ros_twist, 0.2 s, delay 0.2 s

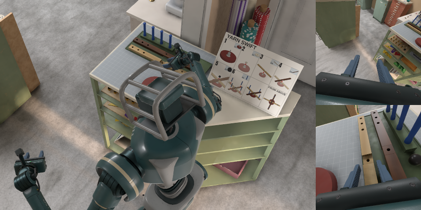R 485 -562 32, 75 10 -65, 13 -99 0, 44. L 449 326 225, 64 -52 -56, -64 -77 -1, 46. Base. Camera -410 543 1598, 38 -44 -81, -75 -66 1

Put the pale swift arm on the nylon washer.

right_twist: {linear: {x: -0.001, y: 0.000, z: -0.002}, angular: {x: 0.00, y: 0.00, z: 0.00}}
right_gripper: {position: 0.044}
left_twist: {linear: {x: 0.000, y: 0.000, z: 0.000}, angular: {x: 0.00, y: 0.00, z: 0.00}}
left_gripper: {position: 0.046}
cmd_vel: {linear: {x: 0.000, y: 0.000}, angular: {z: 0.00}}
